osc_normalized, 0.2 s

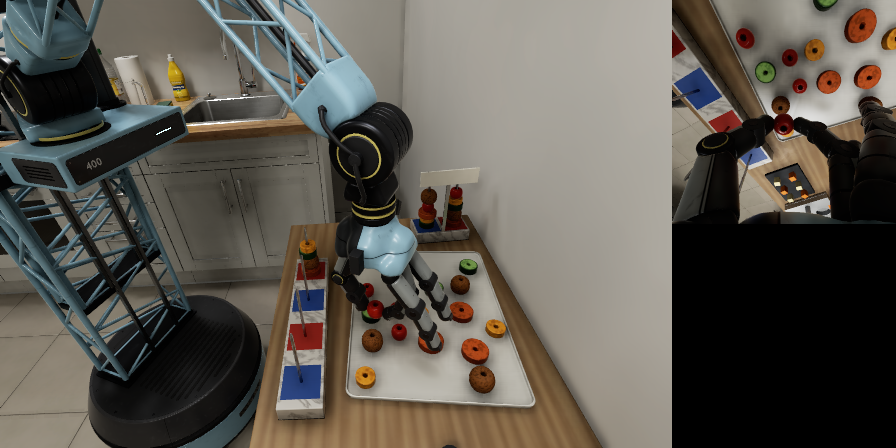R 813 -125 111, 1 0 -100, 99 -15 1, 23, tips 0 -25 175, 30 105 171, 0 22 178, -30 105 172. Camera 922 -511 546, -33 76 -56, 93 35 -7

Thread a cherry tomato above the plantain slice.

[-0.213, 0.155, 0.134, -0.003, -0.003, 0.163, 0.89, 0.000, 0.000, 0.000, 0.000, -0.017, 0.009, 0.000, 0.000, 0.000, 0.000, -0.018, 0.010]
